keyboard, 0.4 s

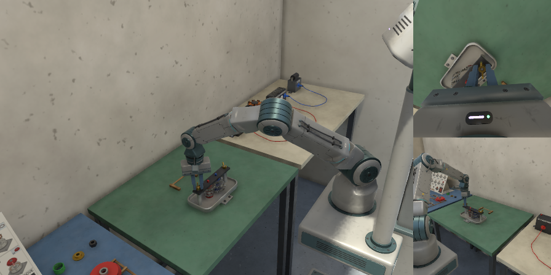R -99 864 1107, 0 100 0, -99 0 -14, 17. Base. Camera 970, -4 50 86, 100 7 0

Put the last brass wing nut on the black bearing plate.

> a1 r7 s4 z18
